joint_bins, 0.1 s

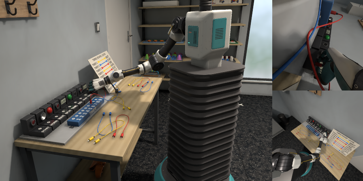R joints 10 36 68 61 -7 -96, 546 -577 774, 60 -68 -41, 77 63 8, 6, tips 14 32 105, 18 62 108, 6 45 62, -10 43 56, -22 42 51. Torso joints 336. Base. Camera 878 947 1307, -40 -85 -34, -90 44 -3

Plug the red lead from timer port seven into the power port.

128 128 128 128 128 128 35 128 128 128 128 128 128 128 128 129 128 128 130 128 127 129 128 128 128 128
